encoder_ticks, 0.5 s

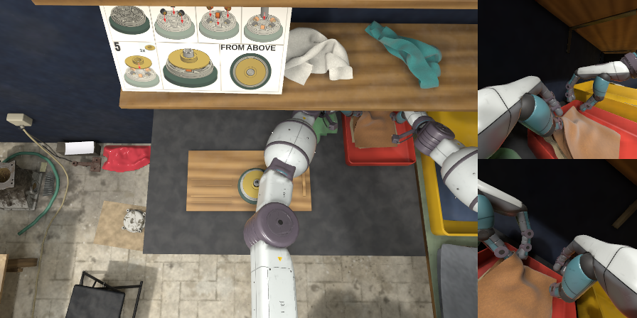R joints 115 19 -119 58 47 -24 71, 1050 -75 71, 30 5 -95, 93 19 31, 31, tips 21 33 153, 30 84 154, 6 84 154. L joints 101 16 -107 30 9 38 119, 1026 36 65, 3 -73 -68, -88 31 -36, 4, tips 21 -46 153, 30 -70 154, 6 -70 154. Torso joints 451. Base. Camera 458 383 1209, 25 5 -97, 19 -98 0
3355,2263,695,2705,2580,1780,2857,31,21,33,153,30,84,154,6,84,154,3202,2229,832,2387,2149,2479,3407,4,21,-46,153,30,-70,154,6,-70,154,451,0,0,2048

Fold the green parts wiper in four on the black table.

3325,2325,791,2797,2327,1736,3002,37,21,29,153,30,87,154,6,87,154,3204,2253,835,2414,2145,2478,3391,21,21,-37,153,30,-80,154,6,-80,154,452,0,0,2048
